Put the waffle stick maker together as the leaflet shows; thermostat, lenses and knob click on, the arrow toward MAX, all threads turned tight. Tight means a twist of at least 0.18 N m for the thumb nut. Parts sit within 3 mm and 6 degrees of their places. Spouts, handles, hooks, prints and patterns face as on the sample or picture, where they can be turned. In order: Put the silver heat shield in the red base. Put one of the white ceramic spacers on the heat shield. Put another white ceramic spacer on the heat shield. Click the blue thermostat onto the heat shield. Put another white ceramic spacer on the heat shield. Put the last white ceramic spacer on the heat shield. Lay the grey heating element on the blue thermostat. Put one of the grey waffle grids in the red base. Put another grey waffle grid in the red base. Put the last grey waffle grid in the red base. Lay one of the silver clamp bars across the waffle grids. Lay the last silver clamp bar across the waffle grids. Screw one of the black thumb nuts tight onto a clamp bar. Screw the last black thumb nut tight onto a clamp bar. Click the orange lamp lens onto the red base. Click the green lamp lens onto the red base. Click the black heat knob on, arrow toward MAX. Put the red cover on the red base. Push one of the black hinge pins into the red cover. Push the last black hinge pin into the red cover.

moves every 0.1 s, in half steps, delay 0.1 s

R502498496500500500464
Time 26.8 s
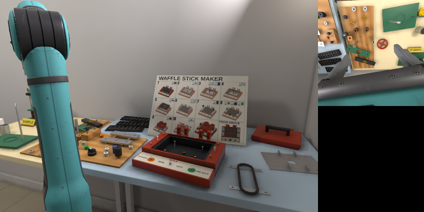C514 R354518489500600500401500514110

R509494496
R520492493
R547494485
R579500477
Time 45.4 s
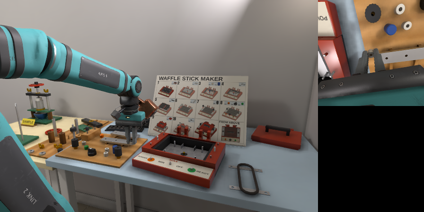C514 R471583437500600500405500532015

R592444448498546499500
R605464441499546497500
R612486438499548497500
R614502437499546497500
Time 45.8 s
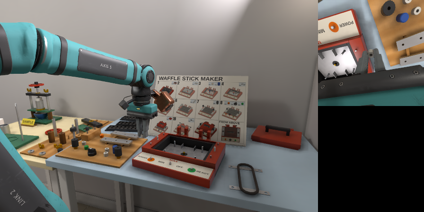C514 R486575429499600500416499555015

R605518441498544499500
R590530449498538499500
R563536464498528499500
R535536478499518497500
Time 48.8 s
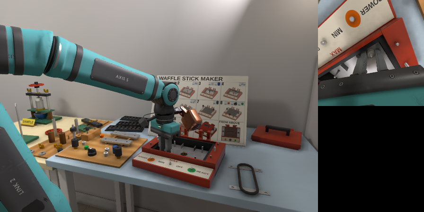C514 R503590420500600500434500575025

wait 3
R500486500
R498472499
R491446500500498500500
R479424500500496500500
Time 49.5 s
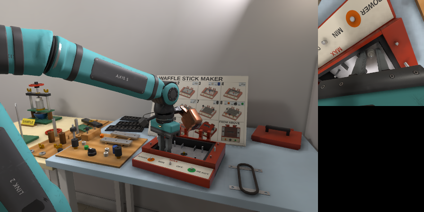C514 R503588420500600500434500575025

R453414502500492500500
R425418504500492500500
R396434507500490500500
R377452508500490500512
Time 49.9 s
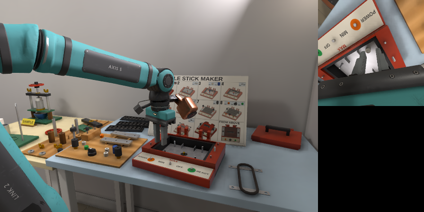C514 R495576420500600500431501572025

R367472509502490501500
R364486510502490501500
R366498511501490503500
R371508511501490503500
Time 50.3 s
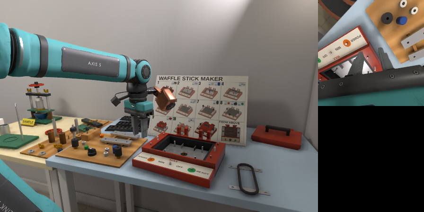C514 R474571422501600500427501569037

R376522509501490503500
R381536510501490503500
R396554507501492503500
R416570507499492502500
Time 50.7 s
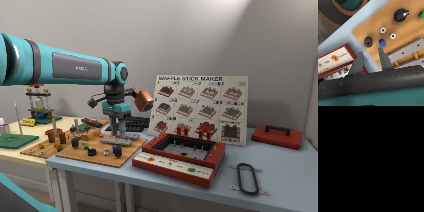C514 R457573424501600500424501565037

R445572504499494502500
R469562503
R486542501501498503500
R496522500
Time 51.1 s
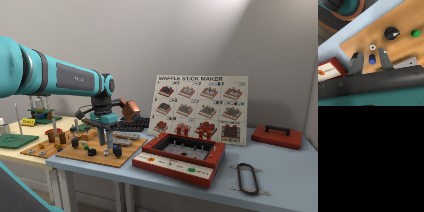C514 R446585425501600499421501562037

hold
R500502500
hold
hold
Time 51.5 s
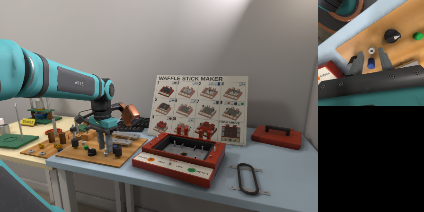C514 R446587425500600500421500562037

hold
R500500500
R500508500
R500518500
R500526500
R500528500
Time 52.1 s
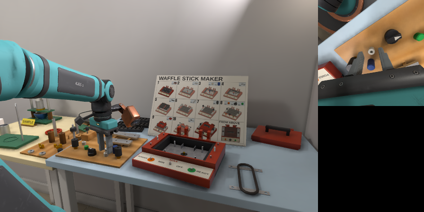C514 R446588425500600500421500562037

R500520500
hold
hold
hold
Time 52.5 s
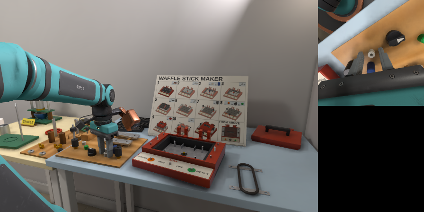C514 R446592425500600500421500562037

R500500500500500500463
hold
hold
hold
hold
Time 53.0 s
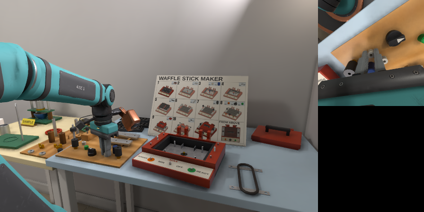C514 R446592425500600500421500562015

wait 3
R501486498
R503468499
R512438502500502500500
R528414506500506500500
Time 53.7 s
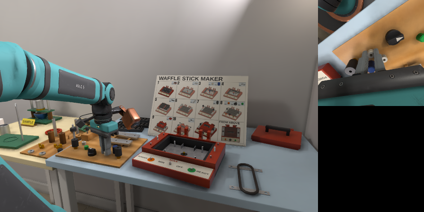C514 R446588425500600500421500562015

R559404512500508500500
R588410519500508500500
R617430523498510499500
R633452528499510497500
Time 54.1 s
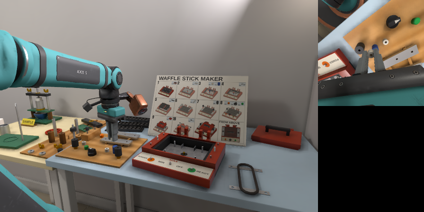C514 R458574427499600500424499565015

R646472530499510497500
R650486530499508497500
R653496529499508497500
R653504529499510497500
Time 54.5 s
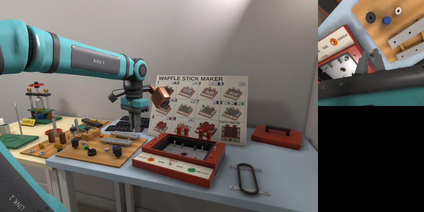C514 R481570432499600500428499569015

R651512528499510497500
R647522528499510497500
R632540525501508498500
R611556522501508498500
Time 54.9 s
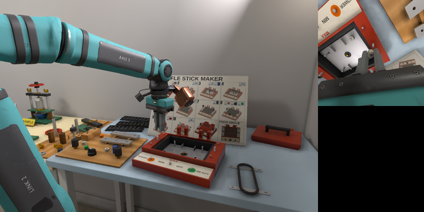C514 R504573437500600500432500573015

R575560514
R542554507499504497500
R515534501
R503516499500502500500
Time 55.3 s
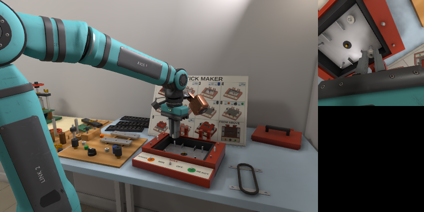C514 R513582439500600500434500575015

hold
hold
R498500499500500500500
hold
R498502499
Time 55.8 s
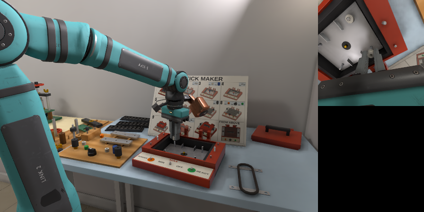C514 R513583439500600500434500575015

R498504499
R498510499
R498512499
R499514497
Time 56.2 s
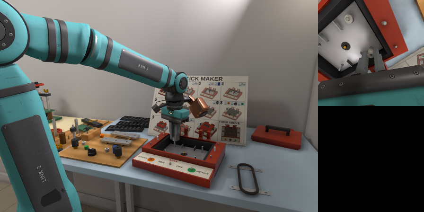C514 R513584439500600500434500575015

R499514497
R499514497
R498514499
R498512499
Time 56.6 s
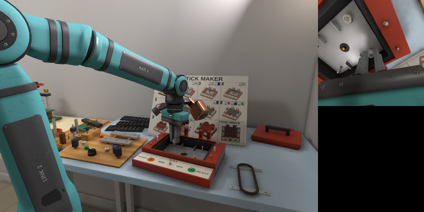C514 R513587439500600500434500575015

R498512499
R498512499
R499514497
R501514498
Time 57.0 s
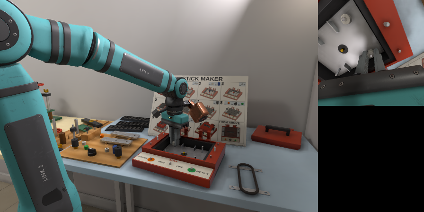C514 R513589439500600500434500575015

R501510498
R498506499
hold
hold
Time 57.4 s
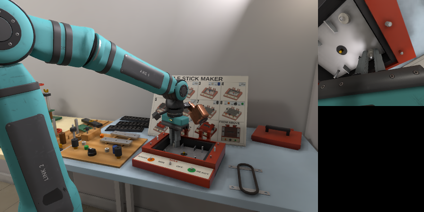C514 R513590439500600500434500575015

R498500499500500500510
hold
hold
hold
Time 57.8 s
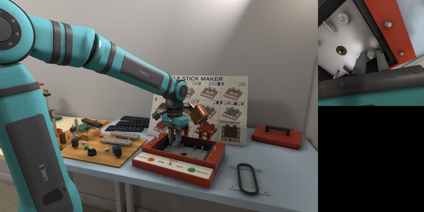C514 R513591439500600500434500575025

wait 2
R499484497
R498470499500502500500
R490442497500512500500
R475422495500526500500
R448412492500538500500
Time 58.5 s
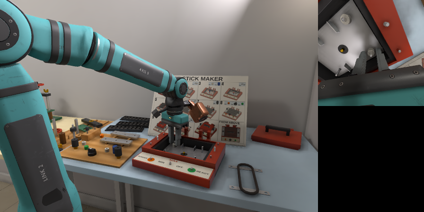C514 R513586439500600500436500577025

R418418487500546500500
R395436483500548500500
R380454482500550500516
R371474481500550500500
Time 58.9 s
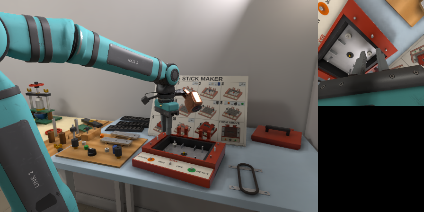C514 R500574437500600500457500590026

R367486480500550500500
R366496479500550500500
R366504479502550501500
R367514480501550503500
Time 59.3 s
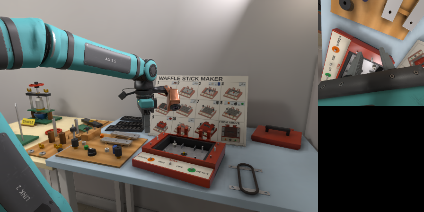C514 R479571434501600500483501599041

R371524481501550503500
R386540483499548502500
R405554486499544502500
R437556490499534502500
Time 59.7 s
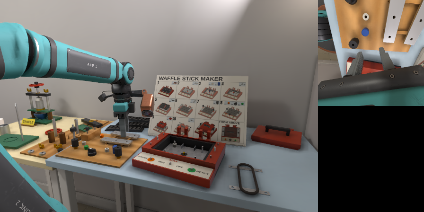C514 R460575432501600500511500599041

R464548494501522503500
R486532497
hold
hold
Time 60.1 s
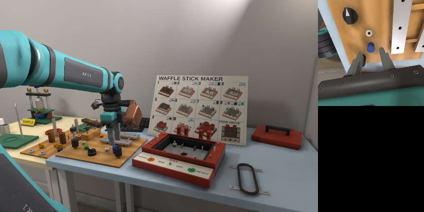C514 R454583431500600500523500597041

R500500500
hold
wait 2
R501506498
R501514498
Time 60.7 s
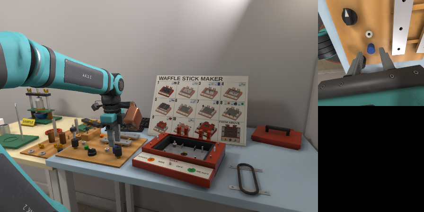C514 R454583431500600500523500597041

R501526498
R499534497
R498534499
R500528500
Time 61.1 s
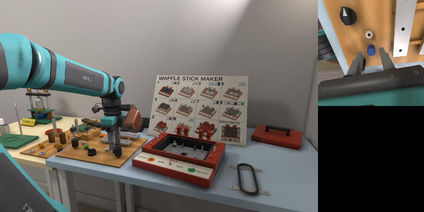C514 R454587431500600500523500597041

R500518500
hold
hold
hold
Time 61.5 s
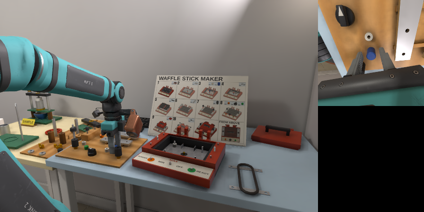C514 R454590431500600500523500597041

R501498498500500500460
hold
hold
hold
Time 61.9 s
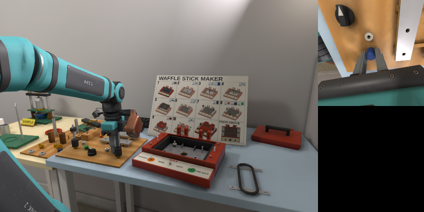C514 R454590431500600500523500597020

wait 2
R500486500
R503470499500498500500
R515444497500492500500
R534424496500484500500
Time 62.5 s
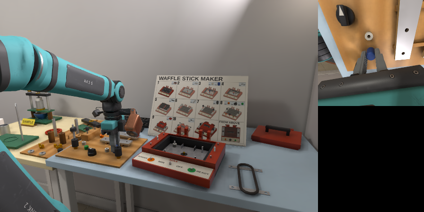C514 R454588431500600500523500597020

R567418491500478500500
R596426487500476500500
R621446484499476497500
R633464482499474497500
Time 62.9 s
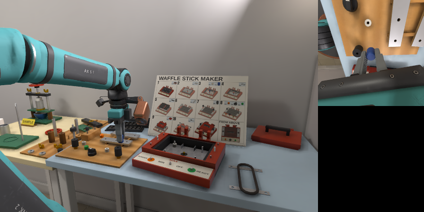C514 R464576429499600500511500599020

R640480481499474497500
R645490482499474497500
R648498481499474497500
R649504479499472497500
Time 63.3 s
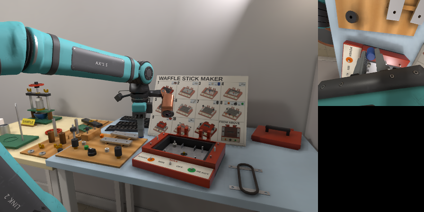C514 R486572427499600500497500600020

R649512479499472497500
R644522479499472497500
R629542482498474499500
R607558484498476499500
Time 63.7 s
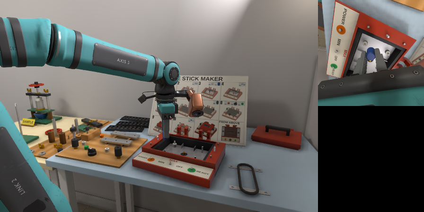C514 R509574424500600500482500598020

R572562489500482500500
R541554493501488498500
R515536497
hold
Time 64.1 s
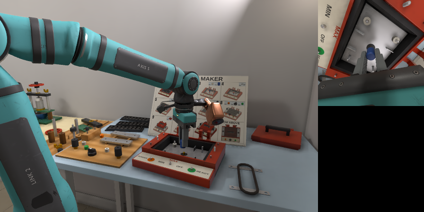C514 R521584423499600500472500596020

hold
hold
hold
hold
R498502499
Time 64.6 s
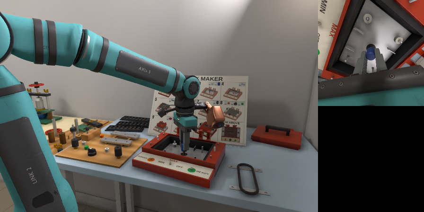C514 R521585423500600500472500596020

R498506499
R498512499
R499514497
R499514497
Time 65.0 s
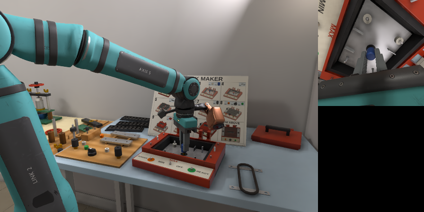C514 R521587423500600500472500596020

R499512497
R498512499
R498514499
R498514499
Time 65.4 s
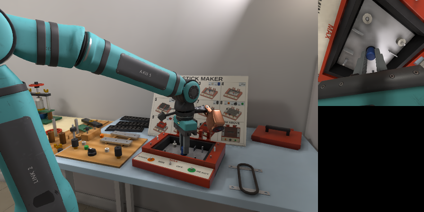C514 R521589423500600500472500596020

R498516499
R499520497
hold
hold
hold
R498514499
R498508499
R498502499
R498496499
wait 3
R499496497500500500510
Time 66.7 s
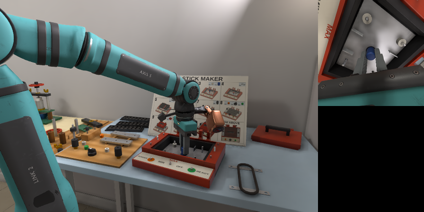C514 R521589423500600500472500596020

R499496497500500500508
hold
hold
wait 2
R498486499
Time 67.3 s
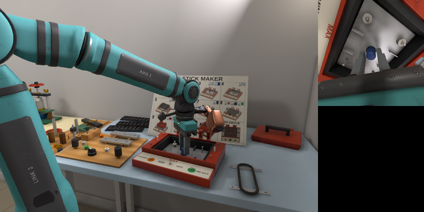C514 R521589422500600500472500596028

R498470499
R488448500500496500500
R474432502500492500500
R441432508500486500500
